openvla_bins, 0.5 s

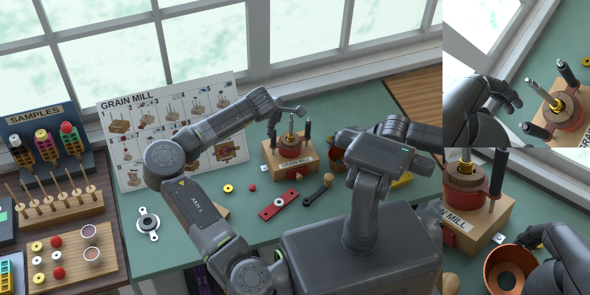R 367 26 1678, -24 72 65, -43 -68 59, 71, tips 16 5 125, 24 92 125, 5 91 125, -10 43 56, -22 42 51. L 151 -62 1596, 7 63 77, -25 76 -60, 50, tips 15 -15 124, 24 -79 125, 6 -79 125, -10 -40 66, -21 -39 59. Base. Camera 1387, -7 -64 -77

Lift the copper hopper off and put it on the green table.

129 133 133 130 128 127 150 126 128 128 128 128 128 129 128 127 128 128 128 128 128 128 128 128 128 128 128 128 132 128 128 128 128 128 128 128 128 128 128 128 128 128 128 128 128 128 128
